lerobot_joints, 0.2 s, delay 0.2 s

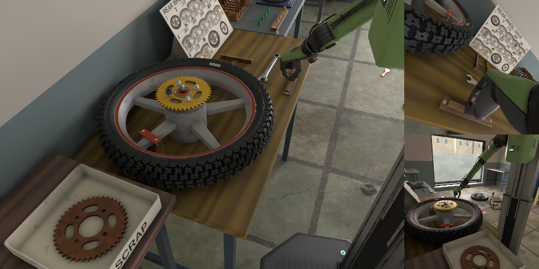R joints -42 52 83 -19 65, 218 -541 52, -8 -12 -99, 91 -42 -2, 4, tips 16 32 124, 16 59 126, 7 44 63, -10 43 56. Torso joints 896. Base. Camera 287 535 777, 19 -69 -70, -98 -21 -6
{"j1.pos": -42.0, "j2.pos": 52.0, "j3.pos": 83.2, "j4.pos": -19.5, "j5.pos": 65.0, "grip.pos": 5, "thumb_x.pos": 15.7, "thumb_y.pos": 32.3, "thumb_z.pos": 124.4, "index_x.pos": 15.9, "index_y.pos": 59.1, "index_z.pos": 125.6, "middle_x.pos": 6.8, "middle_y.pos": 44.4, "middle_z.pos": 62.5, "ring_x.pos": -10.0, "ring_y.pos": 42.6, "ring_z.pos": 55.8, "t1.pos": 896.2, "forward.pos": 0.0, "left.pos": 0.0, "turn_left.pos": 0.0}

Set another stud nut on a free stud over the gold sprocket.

{"j1.pos": -45.6, "j2.pos": 58.5, "j3.pos": 99.7, "j4.pos": -35.4, "j5.pos": 69.4, "grip.pos": 0, "thumb_x.pos": 17.0, "thumb_y.pos": 44.3, "thumb_z.pos": 121.2, "index_x.pos": 17.8, "index_y.pos": 47.8, "index_z.pos": 121.5, "middle_x.pos": 6.7, "middle_y.pos": 44.3, "middle_z.pos": 62.4, "ring_x.pos": -10.0, "ring_y.pos": 42.4, "ring_z.pos": 55.9, "t1.pos": 896.1, "forward.pos": 0.1, "left.pos": 0.0, "turn_left.pos": 0.0}
